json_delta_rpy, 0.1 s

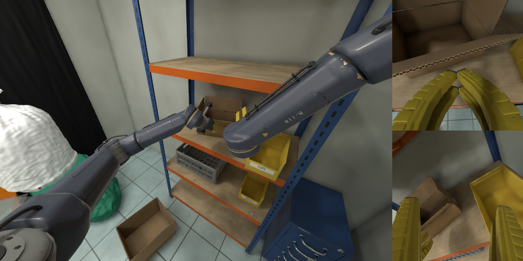R 647 -28 248, 93 -17 -33, -34 -71 -61, 110. L 750 156 128, 73 -26 -63, -23 -96 13, 0. Camera 104 29 555, 78 27 -56, 33 -94 0

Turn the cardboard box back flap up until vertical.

{"right": {"position": {"x": 0.0, "y": 0.1, "z": 0.0}}, "left": {"position": {"x": 11.2, "y": -1.1, "z": 4.0}}}
